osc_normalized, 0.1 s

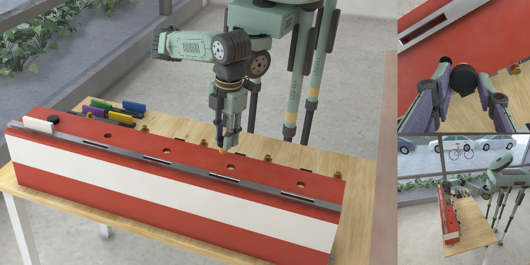R 703 184 1037, -1 0 -100, -27 -96 1, 32. Base. Camera 1514 627 1679, -69 -45 -56, -55 83 2

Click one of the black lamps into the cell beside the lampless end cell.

[0.015, 0.038, -0.027, 0.003, -0.001, 0.047, 0.64, 0.000, 0.000, 0.000]
